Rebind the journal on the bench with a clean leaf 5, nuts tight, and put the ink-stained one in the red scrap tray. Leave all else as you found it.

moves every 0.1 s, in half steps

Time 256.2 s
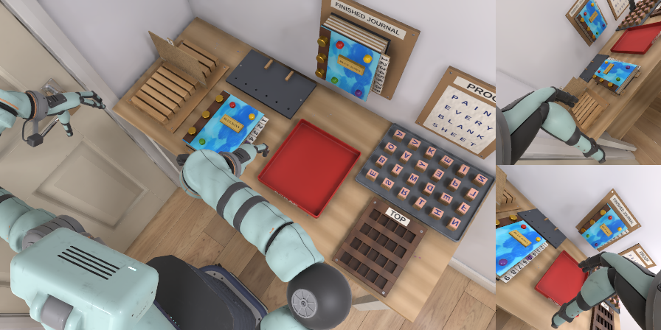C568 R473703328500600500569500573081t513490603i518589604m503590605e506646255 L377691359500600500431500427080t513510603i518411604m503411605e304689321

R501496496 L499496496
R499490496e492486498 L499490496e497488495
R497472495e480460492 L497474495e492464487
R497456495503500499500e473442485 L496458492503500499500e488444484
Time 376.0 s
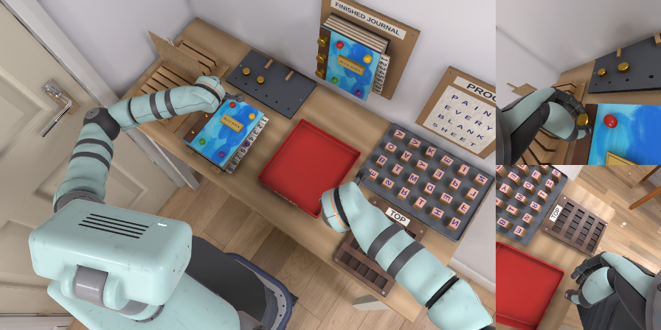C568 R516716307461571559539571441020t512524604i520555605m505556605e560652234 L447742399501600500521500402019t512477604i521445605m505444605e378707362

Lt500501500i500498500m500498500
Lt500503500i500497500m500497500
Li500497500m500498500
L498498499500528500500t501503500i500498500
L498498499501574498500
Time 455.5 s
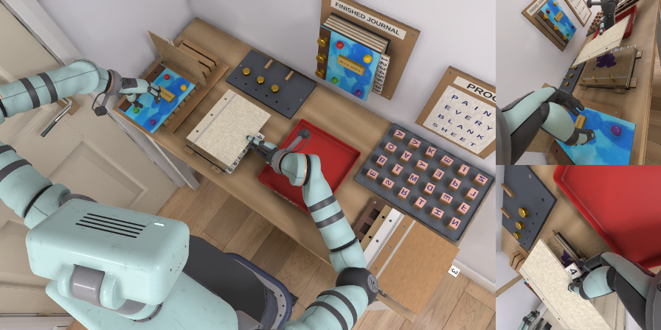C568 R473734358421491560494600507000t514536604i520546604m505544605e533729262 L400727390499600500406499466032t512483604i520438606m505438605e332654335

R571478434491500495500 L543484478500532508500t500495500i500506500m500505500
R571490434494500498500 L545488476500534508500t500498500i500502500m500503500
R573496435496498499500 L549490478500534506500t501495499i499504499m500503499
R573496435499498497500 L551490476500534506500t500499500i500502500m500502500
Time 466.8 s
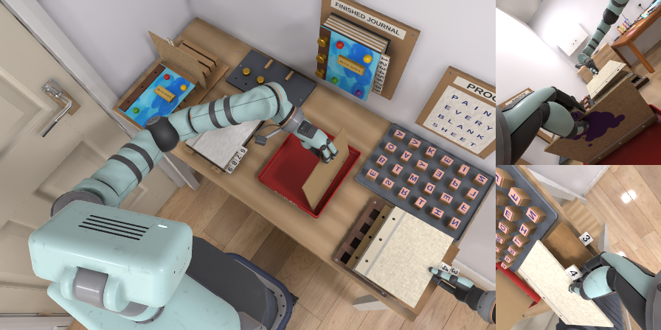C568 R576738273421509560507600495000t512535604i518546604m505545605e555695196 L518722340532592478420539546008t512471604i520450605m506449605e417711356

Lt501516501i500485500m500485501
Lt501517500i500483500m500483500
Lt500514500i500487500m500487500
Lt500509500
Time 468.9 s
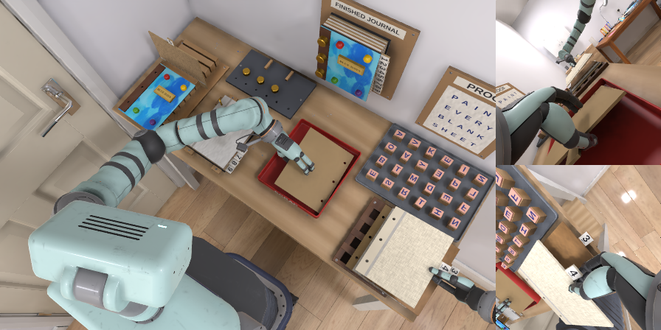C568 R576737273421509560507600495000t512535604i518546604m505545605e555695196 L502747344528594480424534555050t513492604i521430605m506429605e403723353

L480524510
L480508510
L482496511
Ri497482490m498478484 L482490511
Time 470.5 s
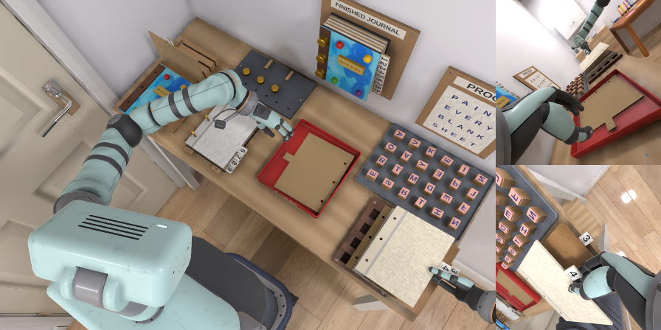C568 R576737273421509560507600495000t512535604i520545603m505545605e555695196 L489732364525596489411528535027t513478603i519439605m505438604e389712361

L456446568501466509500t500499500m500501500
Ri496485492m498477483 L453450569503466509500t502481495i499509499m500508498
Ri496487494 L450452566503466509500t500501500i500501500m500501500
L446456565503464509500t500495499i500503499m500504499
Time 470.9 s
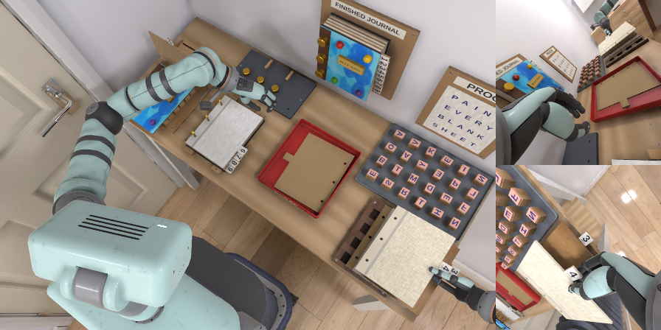C568 R576737273421508560507600495000t512535604i520545603m505545605e555695196 L479721379520598496403521510015t514471602i519444605m505443604e380701364

Ri496485493 L444460564503464509500t499510503i501497501m500497502e465464506
Ri495488494 L441464561501466509500m500498501
L437468560500466508500
Rt504537476i496486493 L431470560500466508500t500503500i500499500
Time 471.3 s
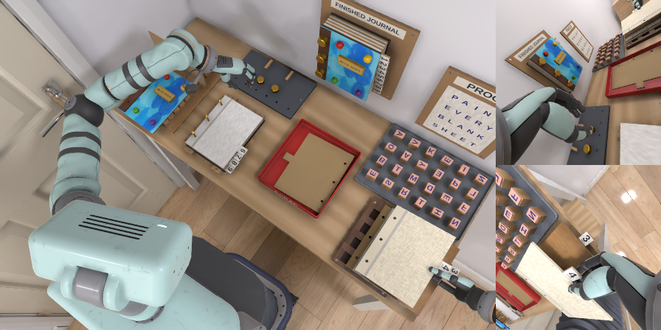C568 R576737273421509560507600495000t512534604i523544603m505545605e555695196 L466714393514599501402514484026t513480605i520441605m505440605e371693365

Ri494491495 L426472561498464508500
Ri495488494 L425472560498464508500
Ri497482490m498478484 L423474560498466508500
L421476557498468508500
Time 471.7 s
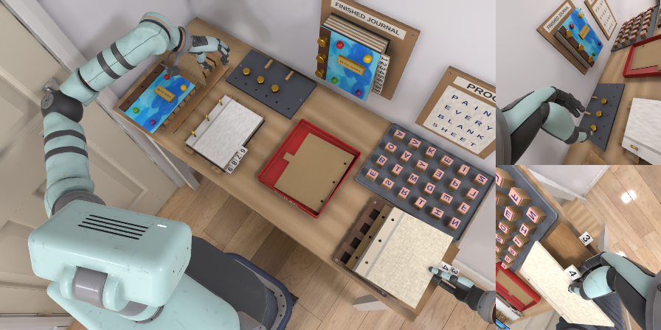C568 R576737273421509560507600495000t512535604i522545604m505545605e555695196 L449708407508600502410508458028t513481604i520440605m505440605e362685363

Ri495486493 L421478557498468508500
L421482557498466508500
Ri497483491 L419486556498466508500
Ri499479487 L419494558498466506500
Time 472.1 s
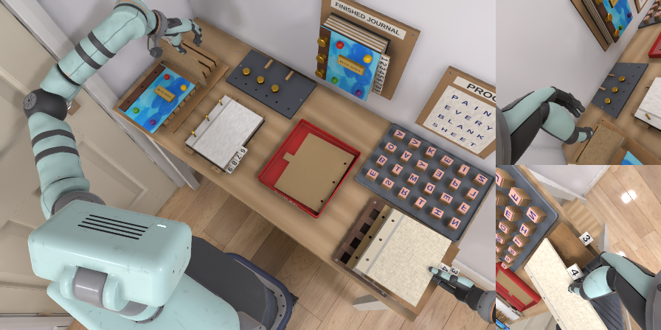C568 R576737273421509560507600495000t512535604i515546604m505544605e555695196 L432705419502600501423502436028t513481604i520440605m505440605e356679361

L421502557499466504500
Ri497481489 L433512548499472502500
Rt504538475i497485492 L448516538499478502500
L471510520
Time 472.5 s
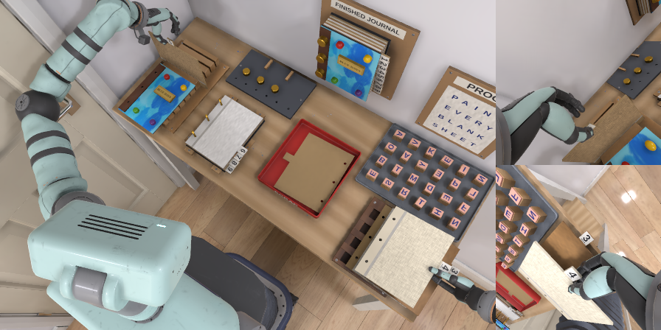C568 R575737273421509560507600494000t512534604i520544603m505544605e555695196 L417707431500600499439500421028t513481604i520440605m505440605e354679360

L490502505502496501500
Ri497483491
hold
hold
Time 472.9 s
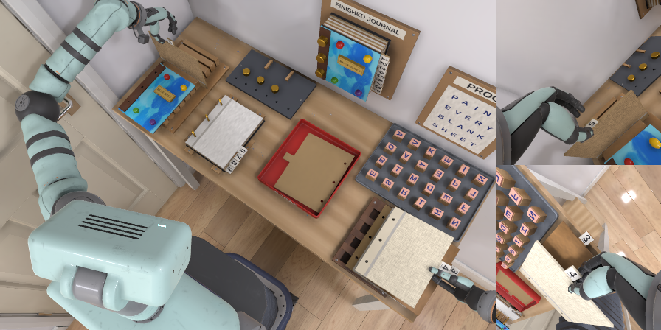C568 R576737273421509560507600495000t512534604i519545604m505544605e555695196 L416708431500600500440500420028t513481604i520440605m505440605e353679359

Ri497485492 L499496497
hold
L501496496
Ri497483490
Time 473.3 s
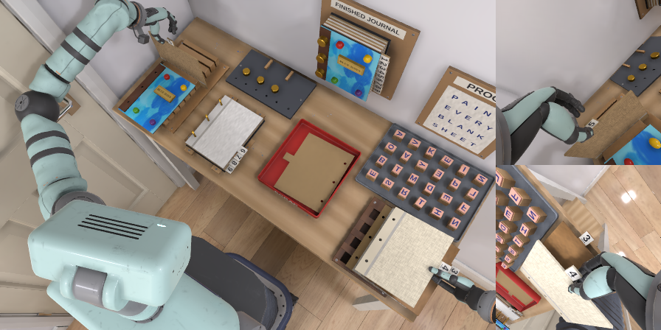C568 R576737273421509560507600494000t512534604i518545604m505544605e555695196 L416708431500600500440500420028t513481604i520440605m505440605e353679359

hold
hold
Ri497486492 L498530499
L500558500
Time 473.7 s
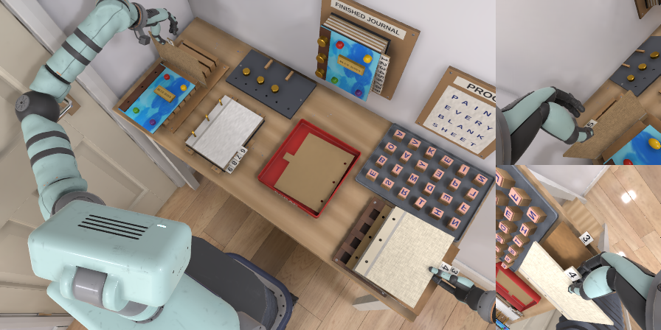C568 R576737273421509560507600495000t512534604i519544603m505544605e555695196 L416710431500600500440500420028t513481604i520440605m505440605e353680359

L500556500
Ri498482490 L498540499
L498520499
hold
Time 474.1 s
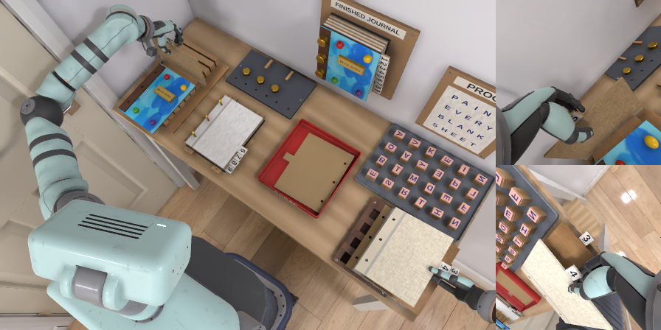C568 R576737273421509560507600494000t512534604i518545603m505544605e555695196 L417720432500600500440500420028t513481604i520440605m505440605e353684359

Ri497483491
Lt500497500i500503500m500503500
Ri497484492 Lt500495500i500505500m500505500
Ri496486493 Lt500495500m500505500
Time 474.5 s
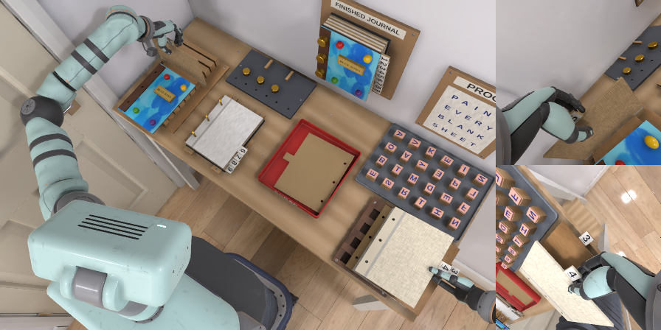C568 R576737273421509560507600494000t512534604i520545603m505544605e555695196 L417720432500600500440500420023t513479604i520443605m505443605e353684359

Lt500495500i500505500m500505500
Lt500496500i500505500m500505500
Ri495492496 Lt500496500i500505500m500505500
Rt505539474i495494497 Lt500496500i500505500m500505500
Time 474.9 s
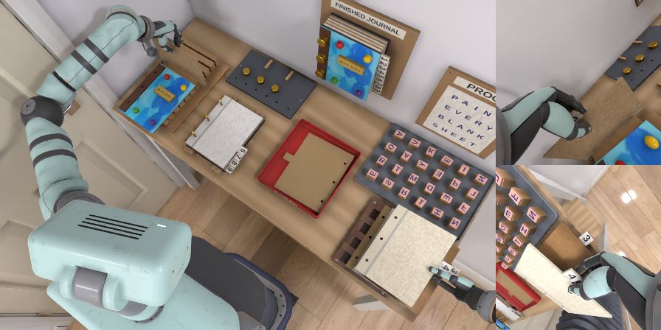C568 R576737273421509560507600494000t512534604i523543603m505544605e555695196 L417720432500600500440500420012t513473604i520449605m505449605e353684359

Ri495492496 Lt500496500i500505500m500505500
Ri495487494 Lt500496500i500505500m500505500
Rt504537475i495485493 Lt500496500i500506500m500505500
Ri496483491 Lt500496500i500505500m500505500
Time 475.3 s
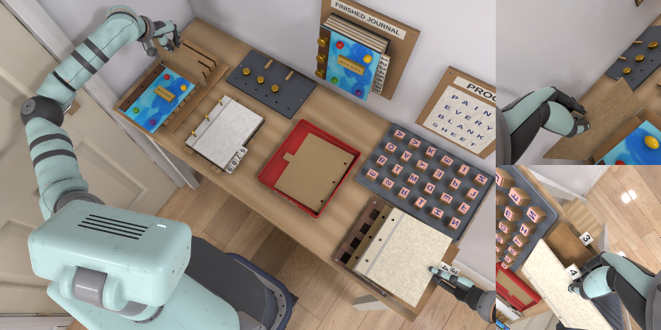C568 R576737273421509560507600494000t513535604i519546604m505544605e555695196 L417720432500600500440500420002t513469605i520454606m506454606e353684359

Ri497481489 Lt500493497i499504498m500504498
Ri495485492 Lt503476488i497511494m499510493
Lt506463477i495517490m498517488
Lt507461473i494520489m497519487
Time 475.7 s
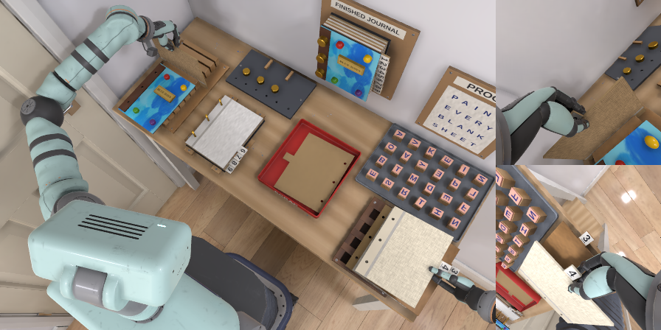C568 R576737273421509560507600494000t513534604i522545604m505544605e555695196 L417720432500600500440500420000t513467604i520456605m506456605e353684359

Ri495487493
Ri495488494
Li494521488m498520487
hold
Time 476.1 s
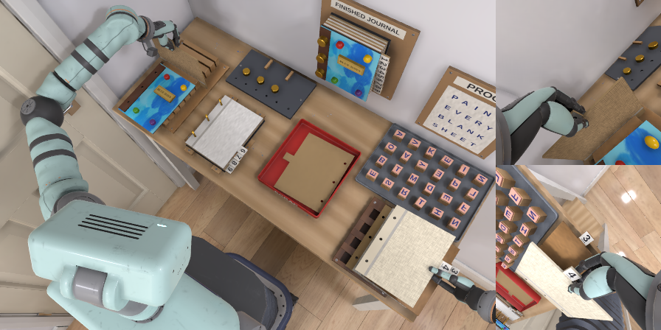C568 R576737273421509560507600494000t513534604i524543603m505544605e555695196 L417720432500600500440500420000t513466603i520456605m505456605e353684359

Rt505538474i494492496
L497488497
Ri494490495 L497476497
Rt505538475i495485492 L498460499
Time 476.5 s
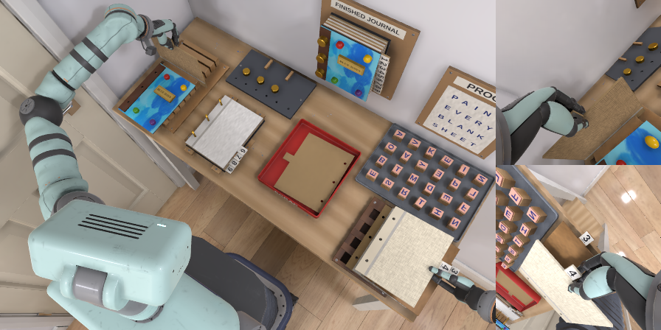C568 R576737273421509560507600494000t513535604i521546604m505544605e555695196 L416718431500600500440500420000t513466603i520456605m505456605e353683359

L498448499
Rt504537475i496483490 L499438497
Ri497481489 L499436497
L499458497
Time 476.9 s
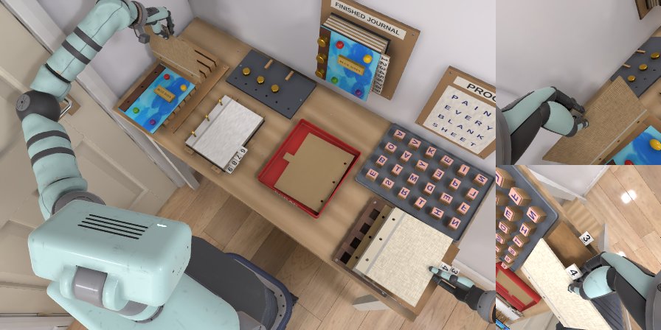C568 R576737273421509560507600494000t513535604i519546604m505544605e555695196 L416706432500600500440500420000t513466603i520456605m505456605e354678360

hold
hold
hold
hold
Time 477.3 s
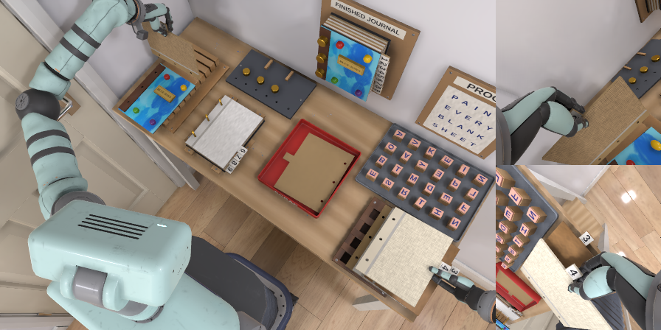C568 R576737273421509560507600494000t513535604i519546604m505544605e555695196 L416704432500600500440500420000t513466603i520456605m505456605e354678360

hold
hold
L498498499
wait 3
Ri497482490 L507490479495514509500t506463474m498520486
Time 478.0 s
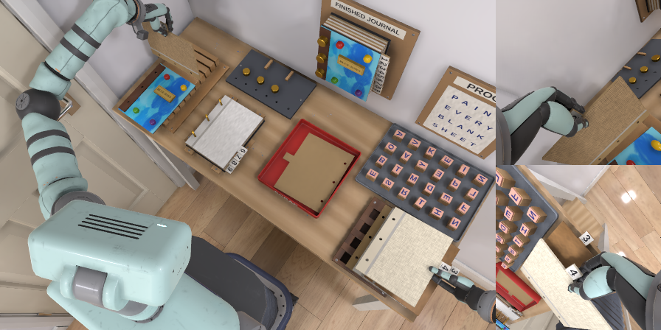C568 R576737273421509560507600494000t513535604i519546604m505544605e555695196 L417704431499600499439499421000t513466603i520456605m505456605e354678360

L516484461488526517500
L523482455486528519500
L525486455486528519500
L525488455488528519500
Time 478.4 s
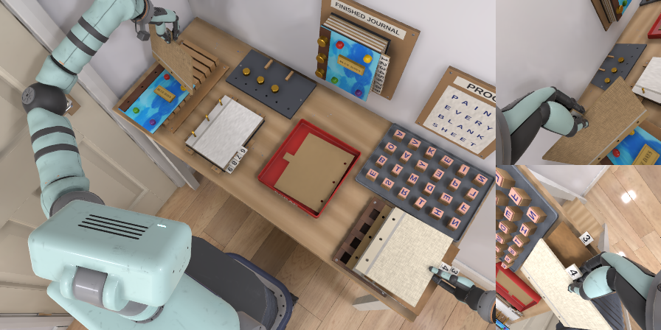C568 R576737273421509560507600494000t513535604i519546604m505544605e555695196 L422702421483598491425482437000t513466603i520456605m505456605e359675362

L525490455486528519500
L525492455486528519500
L526496456486528519500
L529496455485528521500
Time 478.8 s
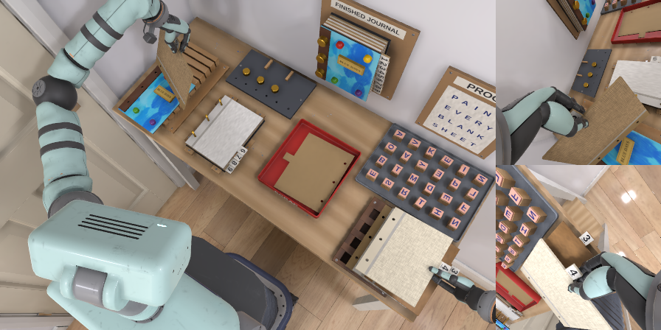C568 R576737273421509560507600494000t513535604i519546604m505544605e555695196 L427701412467593487417464457000t513466603i520456605m505456605e366673365

L529496455487528521500
L531498453490528520500
L533502454492526520500
L534504452495526523500
